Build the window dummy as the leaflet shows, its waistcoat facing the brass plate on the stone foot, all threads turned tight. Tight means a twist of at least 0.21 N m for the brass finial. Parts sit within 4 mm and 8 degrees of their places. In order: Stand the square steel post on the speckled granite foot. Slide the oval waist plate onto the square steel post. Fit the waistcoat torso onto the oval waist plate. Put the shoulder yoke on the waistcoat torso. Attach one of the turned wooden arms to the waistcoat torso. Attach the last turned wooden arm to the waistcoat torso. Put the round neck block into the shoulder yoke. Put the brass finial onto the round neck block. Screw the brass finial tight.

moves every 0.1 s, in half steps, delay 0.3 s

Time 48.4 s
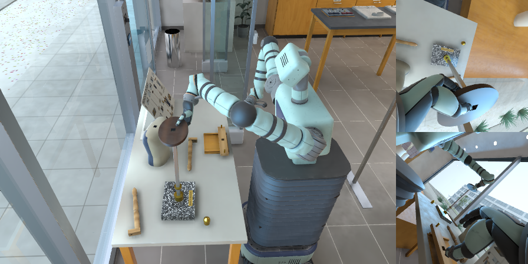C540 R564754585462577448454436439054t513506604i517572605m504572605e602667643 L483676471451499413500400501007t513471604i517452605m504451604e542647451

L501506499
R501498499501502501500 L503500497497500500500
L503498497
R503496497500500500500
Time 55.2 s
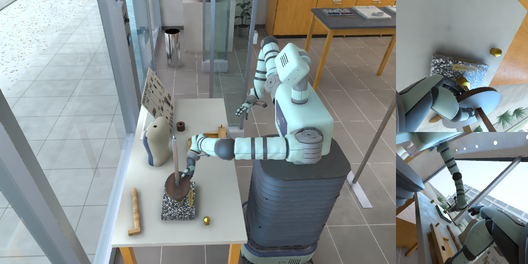C540 R564754585461577449453436439081t513469589i518610590m503611591e602667643 L485757474453492412505400506027t512481604i517441605m503441605e532696461

L522494541507494507500t500511500i500489500m500488500
L514488528511490511500t500516500i500484500m500484500
L507484515517486514500t500518500i500482500m500482500
L500480508519482515500t501518499i500482499m500482500
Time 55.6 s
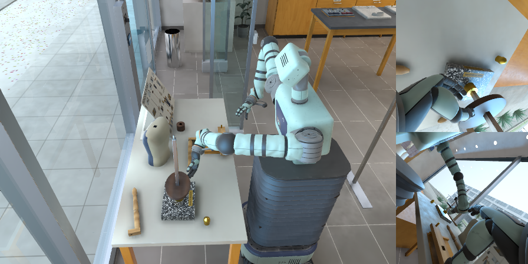C540 R564754585461577449453436439081t513469589i518610590m503611591e602667643 L490757484455493411507400505032t512483604i517438605m503439605e533697469

L497478506520480517500t501516499i500486499m500485500
L499476504521482518500i500491499m500490500
L499476504521482518500t500505499
L499476504523480517500
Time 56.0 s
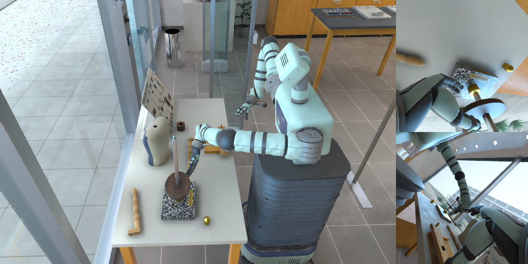C540 R564754585461577449453436439081t513469589i518610590m503611591e602667643 L491754488466500406518402494073t513503604i518417605m503417605e533694472

L497478503523480517500
L497476503521482518500
L499476504521482518500
L500476503521480518500
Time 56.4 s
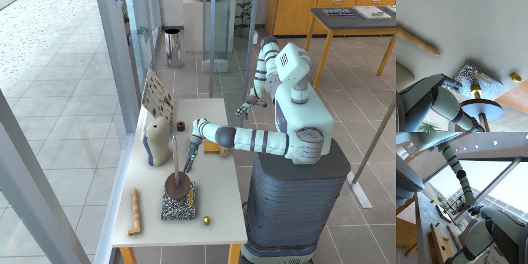C540 R564754585461577449453436439081t513469589i518610590m503611591e602667643 L491750489479512403533407481080t513510603i518412605m503410605e533689470

L499476501521480518500
L497476503521480518500
L497476503520482517500
L500478503520482517500
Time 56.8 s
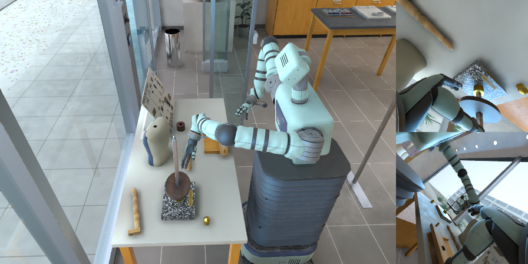C540 R564754585461577449453436439081t513469589i518610590m503611591e602667643 L491746491491526404548417473080t513511603i518412605m503410605e532684467

L501480501519484515500
L500484500514488511500
L500488500510492507500
L501492499504496504500
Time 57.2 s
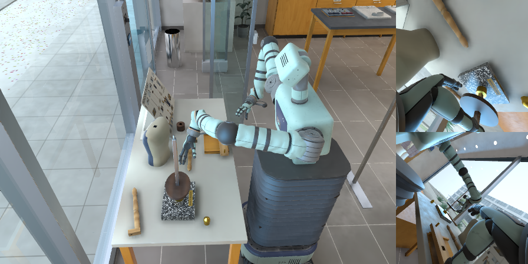C540 R564754585461577449453436439081t513469589i518610590m503611591e602667643 L490742492499540408563429468080t513511603i518412605m503410605e532679463

hold
hold
hold
Lt500503499i500495498m500499499
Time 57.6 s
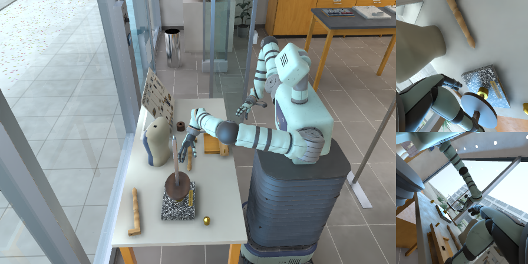C540 R564754585461577449453436439081t513469589i518610590m503611591e602667643 L490741492502546411567434467080t513511603i518412605m503410605e532676461

Lt500509496i500488494m500493496
Lt500516491i500483490m500485491
Lt499517488i500479486m500484489
Lt498513490i500486490
Lt498507493i500490491m500491493
Li501493493
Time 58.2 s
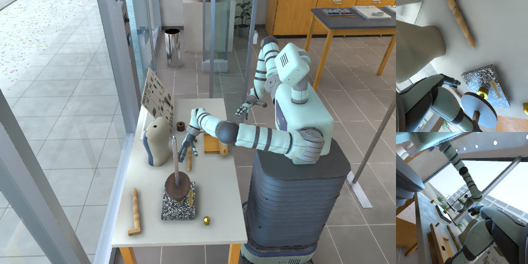C540 R564754585461577449453436439081t513469589i518610590m503611591e602667643 L490741492502545411567434468080t513521598i517402600m503401600e532676461

Li501494494
Lt502501499i501496495
Li500497496
Li500498496 B500500498
